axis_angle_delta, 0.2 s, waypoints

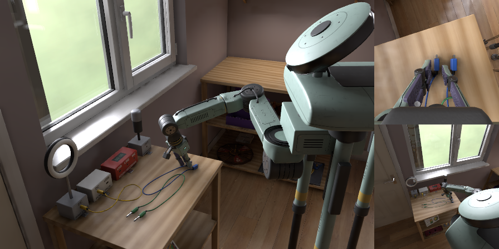R 574 -334 785, -24 -28 -93, -76 65 0, 24. Base. Camera 456 956 1664, 7 -88 -47, -100 -6 -3

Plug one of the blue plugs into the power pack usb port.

position: 0.0 0.0 -0.1; rotation: -0.10 -0.04 0.99 0.5; gripper: 0.0
base: 0.0 0.0 0.0
